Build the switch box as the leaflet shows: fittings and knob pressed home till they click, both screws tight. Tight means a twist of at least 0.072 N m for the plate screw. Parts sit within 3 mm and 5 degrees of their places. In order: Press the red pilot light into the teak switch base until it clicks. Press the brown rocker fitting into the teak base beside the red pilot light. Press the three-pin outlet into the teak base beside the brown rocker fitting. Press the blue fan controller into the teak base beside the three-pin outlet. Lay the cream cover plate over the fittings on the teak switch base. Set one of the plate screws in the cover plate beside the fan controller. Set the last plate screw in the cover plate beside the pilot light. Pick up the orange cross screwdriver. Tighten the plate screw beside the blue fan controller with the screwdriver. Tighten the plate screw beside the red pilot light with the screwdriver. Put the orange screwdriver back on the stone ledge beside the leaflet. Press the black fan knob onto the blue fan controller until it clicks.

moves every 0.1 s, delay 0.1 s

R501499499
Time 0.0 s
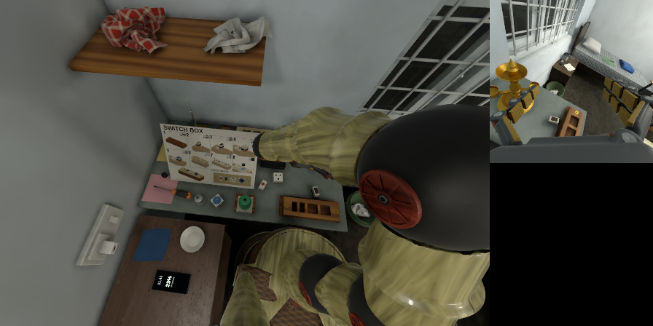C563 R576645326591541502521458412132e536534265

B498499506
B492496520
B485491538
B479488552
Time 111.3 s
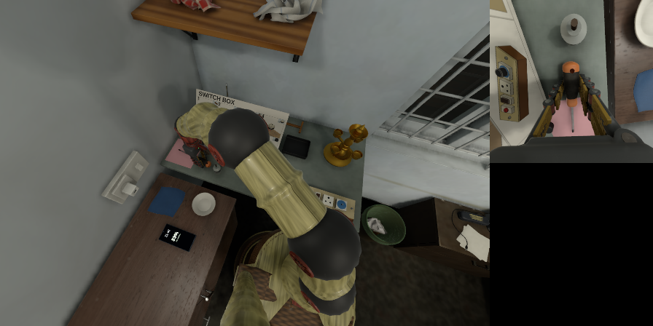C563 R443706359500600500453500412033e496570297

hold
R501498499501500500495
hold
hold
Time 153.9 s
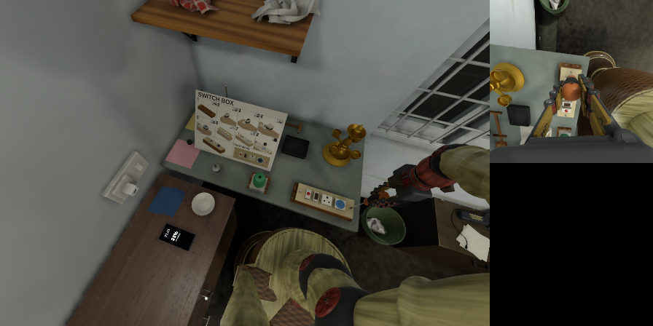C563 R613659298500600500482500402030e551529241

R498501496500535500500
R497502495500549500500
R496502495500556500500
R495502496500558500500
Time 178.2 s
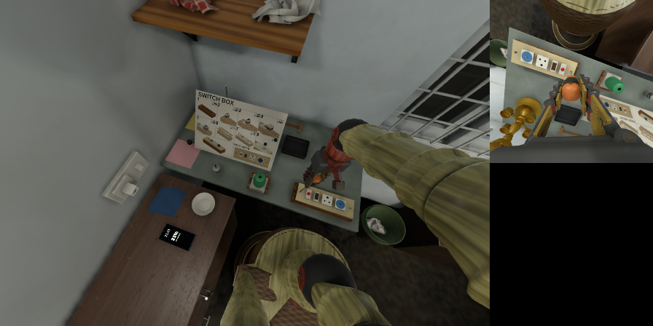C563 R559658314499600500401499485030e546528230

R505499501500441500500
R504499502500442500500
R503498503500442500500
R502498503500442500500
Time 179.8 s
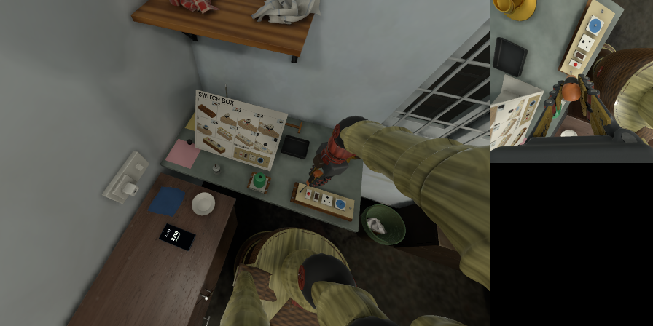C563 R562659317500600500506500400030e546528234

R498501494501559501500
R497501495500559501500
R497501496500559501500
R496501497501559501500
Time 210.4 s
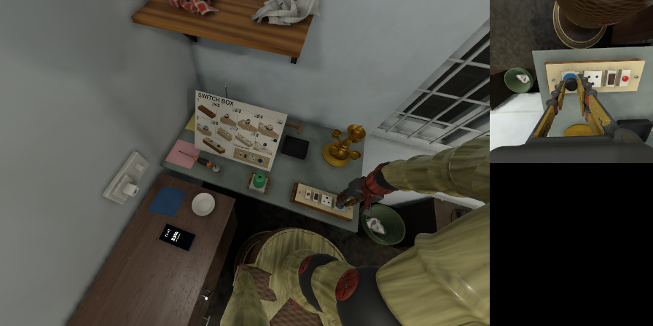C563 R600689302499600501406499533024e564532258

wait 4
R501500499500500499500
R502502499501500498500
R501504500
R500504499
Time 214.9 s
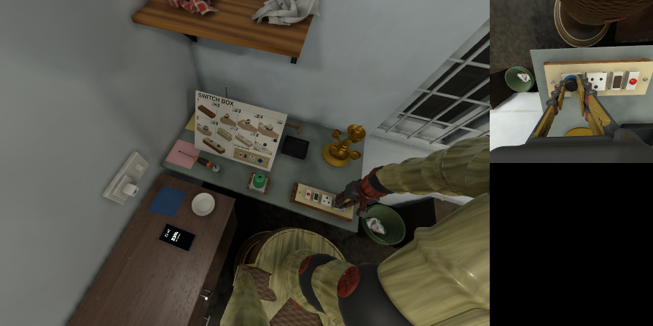C563 R600694302501600502406501533024e567534261

hold
hold
hold
hold
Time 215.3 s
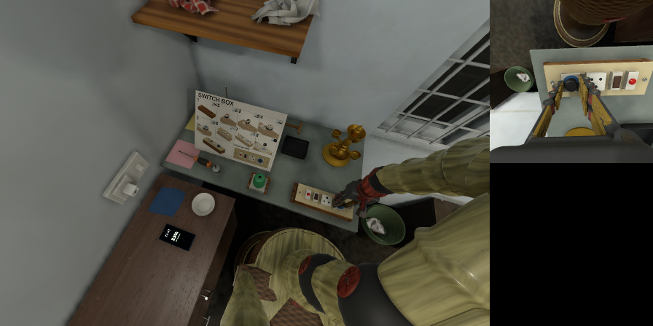C563 R600694302501600502406500533037e567534261

hold
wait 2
R500493499
R501486500
R502478502502500499500
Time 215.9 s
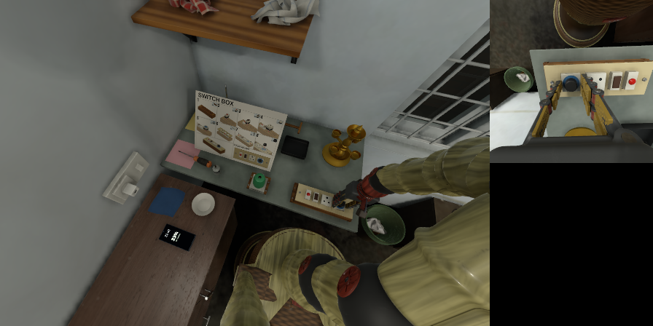C563 R600693302501600502406500533042e566534260

R504474504504500497540
R507470508507500495540
R510466511509500493540
R512465514511500491540
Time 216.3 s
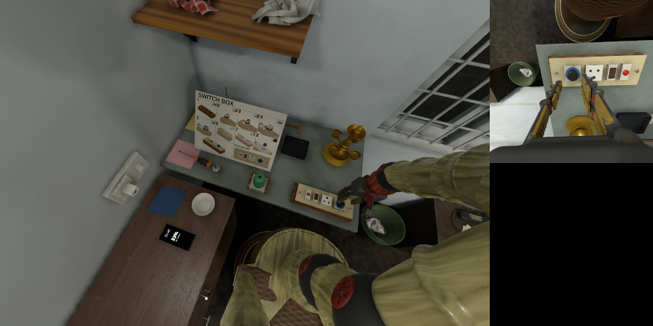C563 R602683304505600508406502533042e559530252

R513466516512500490540
R513468517513500490540
R513469516513500490540
R511474512511500491540
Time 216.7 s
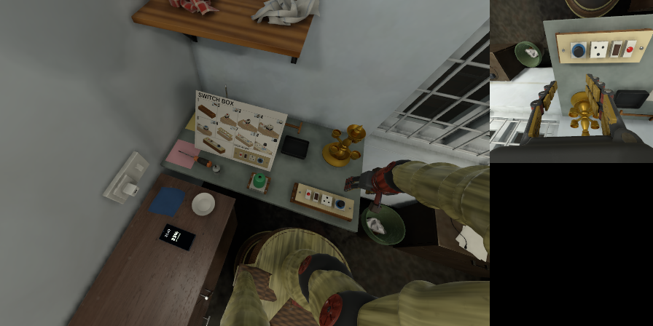C563 R608669312519595525407510534069e549528239

R510478510509500492540e486504483
R507484507507500495540
R504490504505500497537
R503494502
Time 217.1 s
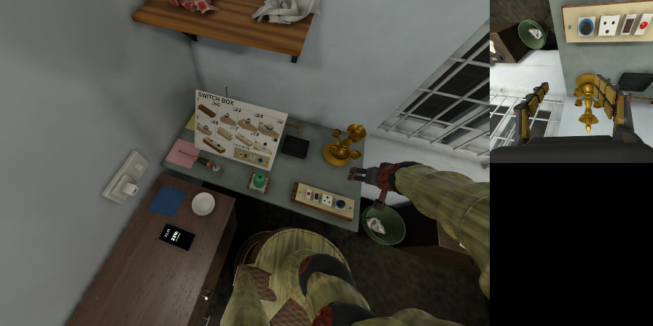C563 R612659316529588537408515536104e542528232

hold
hold
hold
hold
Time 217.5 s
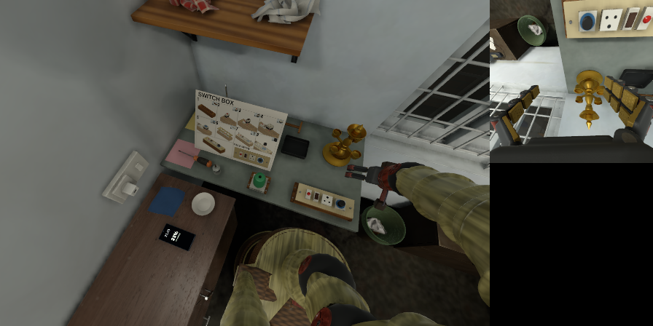C563 R612658317531587539408516537132e542528231

hold
R500499498
hold
hold
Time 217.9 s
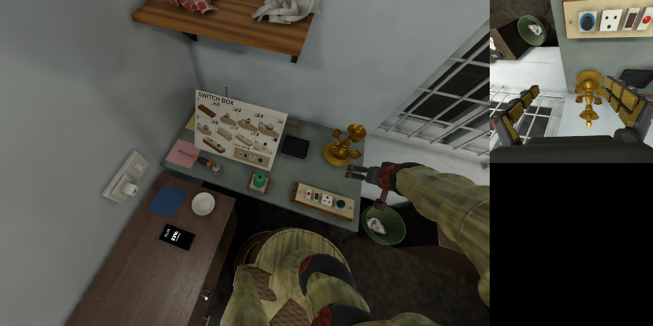C563 R612658317531587539408516537132e542528231

hold
hold
hold
hold
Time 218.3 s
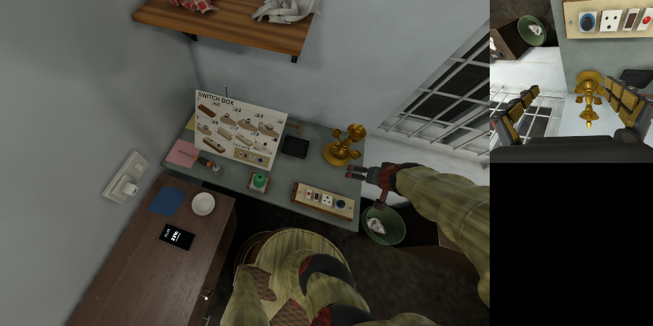C563 R612658317531587539408516537132e542528231

done
